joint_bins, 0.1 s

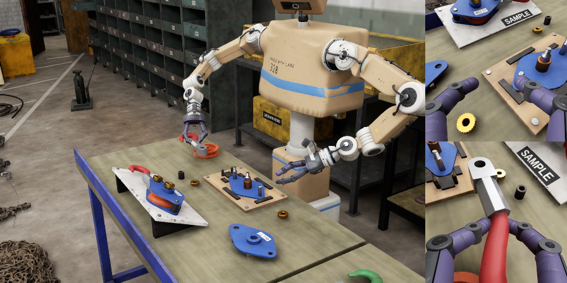R joints 39 59 -66 105 -28 3 140, 405 -185 99, 36 72 -59, 90 -43 2, 10, tips 0 -13 145, 0 14 146. L joints 22 82 -95 125 36 -4 135, 325 293 118, 75 -50 -43, -56 -83 -2, 42, tips 0 30 146, 0 -29 147. Torso joints 615. Base. Camera 1145 1408 807, -42 -82 -37, -88 47 -4

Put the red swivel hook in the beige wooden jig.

129 122 125 137 128 115 131 0 128 128 128 128 128 128 137 142 137 117 106 151 142 85 128 128 128 128 128 128 128 128 128 128
